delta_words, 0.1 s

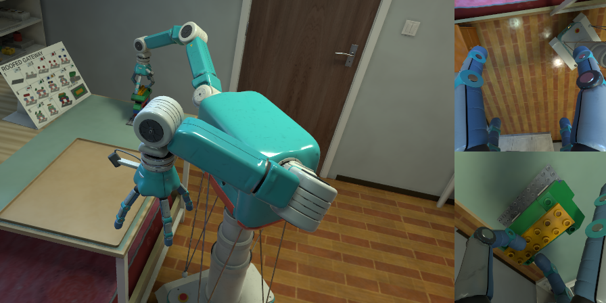R -310 778 1647, -1 100 0, -99 -1 14, 19, tips 0 -16 111, 95 0 110, 0 17 111, -94 0 110. L -72 522 530, 0 100 -1, -47 0 88, 126, tips 0 73 123, 73 0 123, 0 -73 123, -73 0 123. Base. Camera 1702, 8 55 83, 99 -14 0

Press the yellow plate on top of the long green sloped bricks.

R right 1 down 6 away 4 tipaway 0 close 1t500500500i500500499m500500500r499500499 L right 0 B500500500
